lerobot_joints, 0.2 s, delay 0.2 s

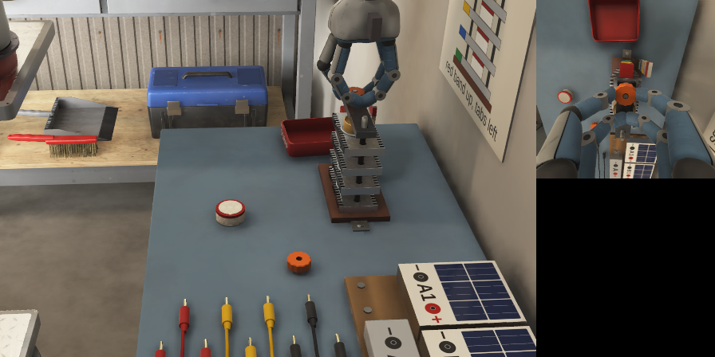R joints 15 41 90 0 48 -21, 830 -166 1001, 0 0 -100, 100 10 0, 21, tips 19 -18 146, 18 19 146, -18 5 140, -18 -4 141. Torso joints 500. Camera 630 -1082 1455, 7 84 -54, 100 -7 1
{"j1.pos": 15.5, "j2.pos": 41.4, "j3.pos": 90.0, "j4.pos": -0.3, "j5.pos": 48.4, "j6.pos": -21.0, "grip.pos": 17, "thumb_x.pos": 19.3, "thumb_y.pos": -18.3, "thumb_z.pos": 145.9, "index_x.pos": 18.4, "index_y.pos": 19.0, "index_z.pos": 146.2, "middle_x.pos": -18.4, "middle_y.pos": 4.9, "middle_z.pos": 140.4, "ring_x.pos": -18.4, "ring_y.pos": -4.2, "ring_z.pos": 140.6, "t1.pos": 499.6}

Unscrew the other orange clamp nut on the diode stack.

{"j1.pos": 14.4, "j2.pos": 42.5, "j3.pos": 87.7, "j4.pos": 0.0, "j5.pos": 49.4, "j6.pos": -75.8, "grip.pos": 5, "thumb_x.pos": 18.8, "thumb_y.pos": 20.3, "thumb_z.pos": 122.0, "index_x.pos": 18.4, "index_y.pos": -33.0, "index_z.pos": 107.3, "middle_x.pos": -18.4, "middle_y.pos": -29.0, "middle_z.pos": 114.2, "ring_x.pos": -18.4, "ring_y.pos": 30.4, "ring_z.pos": 113.4, "t1.pos": 499.6}
